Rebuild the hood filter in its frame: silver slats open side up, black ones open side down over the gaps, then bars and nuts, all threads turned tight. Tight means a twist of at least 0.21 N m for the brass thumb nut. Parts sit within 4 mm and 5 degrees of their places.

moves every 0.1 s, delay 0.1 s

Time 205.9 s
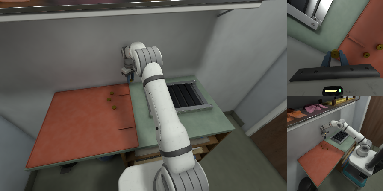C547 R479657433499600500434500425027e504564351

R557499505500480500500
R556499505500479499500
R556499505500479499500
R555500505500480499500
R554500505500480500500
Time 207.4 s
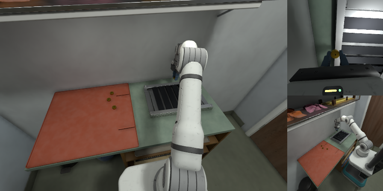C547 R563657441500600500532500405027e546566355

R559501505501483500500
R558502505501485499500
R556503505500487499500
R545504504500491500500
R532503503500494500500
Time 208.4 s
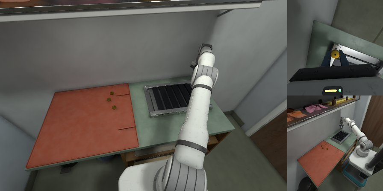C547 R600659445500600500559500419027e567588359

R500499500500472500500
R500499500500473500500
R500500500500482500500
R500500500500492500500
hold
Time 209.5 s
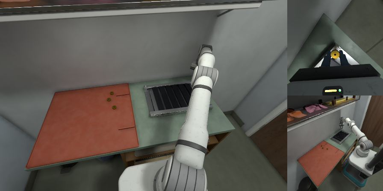C547 R601661445500600500583500445027e567589359

R500508500
R500506500
R500505500
R500504500
hold
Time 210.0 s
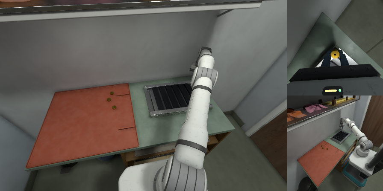C547 R601664445500600500583500445027e568591359

hold
R500500500500521500500
R500500500500543500500
R500500500500556500500
R500500500500557500500
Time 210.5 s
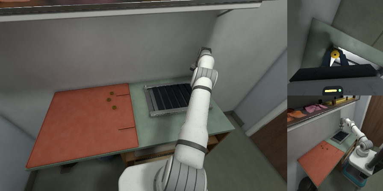C547 R601665445500600500557500418027e568591359

R500500500500557500500
R500500500500557500500
R500500500500557500500
R500500500500557500500
R500500500500557500500
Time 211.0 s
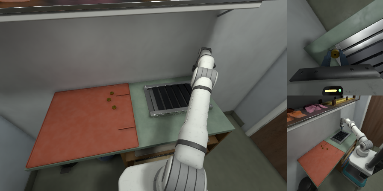C547 R601665445499600500463500407027e568591359

R500500500500557500500
R500500500500557500500
R500500500500557500500
R500500500500557500500
R500500500500557500500
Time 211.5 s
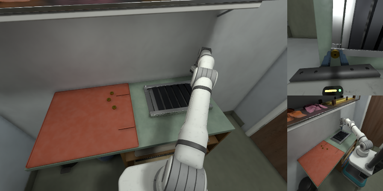C547 R601665445499600500402499479027e568591359

R500500500500556500500
R499500500500556500500
R499500500500557500500
R499500500500557500500
R499500500500557500500
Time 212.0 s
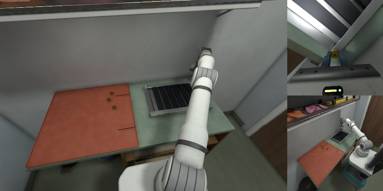C547 R601665445500600501436499577027e568591359

R499500500500557500500
R499500500500557500500
R499500500500557500500
R499500500500557500500
R499500500500557500500
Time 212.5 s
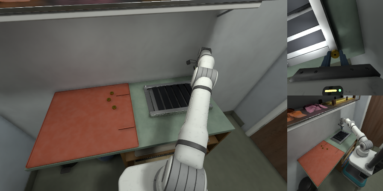C547 R601665445500600500519500598027e568591359

R499500500500557500500
R499500500500557500500
R500500500500557500500
R500500500500557500500
R500500500500557500500
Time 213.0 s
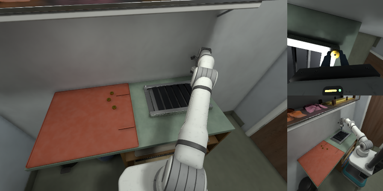C547 R601665445500600500592500539027e568591359

R500500500500553500500
R500500500500535500500
hold
hold
hold
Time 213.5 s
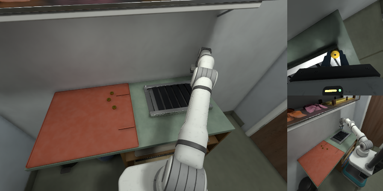C547 R601665445500600500598500479027e568591359

R500500500500500500510
R500500500500500500507
hold
hold
R500499500500488500500
R500498500500466500500
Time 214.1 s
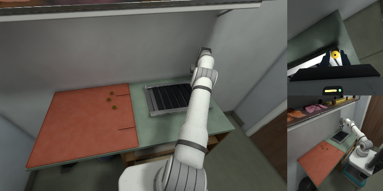C547 R601665445500600500599500484034e568591359

R500498500500449500500
R500499500500442500500
R500500500500441500500
R500500500500441500500
R500499500500441500500
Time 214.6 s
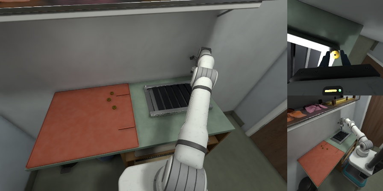C547 R601665445500600500577500564034e568591359

R500499500500441500500
R500500500500441500500
R500500500500442500500
R500500500500442500500
R500499500500441500500
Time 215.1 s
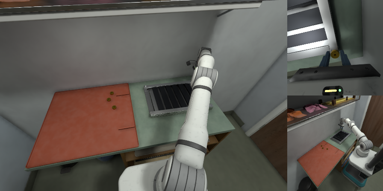C547 R601665445500600501486499599034e568590359

R500499499500441500500
R500499499500441500500
R500500500500441500500
R500500500499441500500
R500500500499441500500
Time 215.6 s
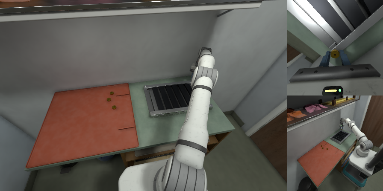C547 R601665445499600501408499540034e568590359

R500500500500441500500
R500500500500441500500
R500500499500441500500
R499500499500441500500
R500500500500442500500
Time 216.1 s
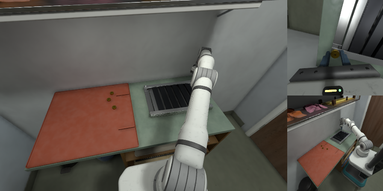C547 R601665445499600500418499443034e568591359

R500499500500442500500
R500500500500441500500
R500499500500441500500
R500500500500441500500
R500500500500453500500
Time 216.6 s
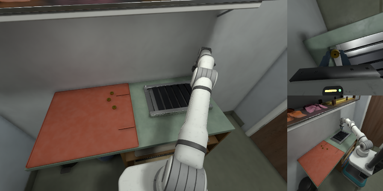C547 R601664445500600500506500400034e568592359

R500500500500475500500
hold
hold
R500500500500500500466
hold
hold
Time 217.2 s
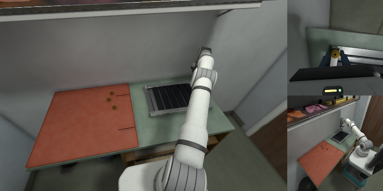C547 R601665445500600500537500407034e568592359

hold
hold
hold
R500500500501512500500
R500500500501534500500
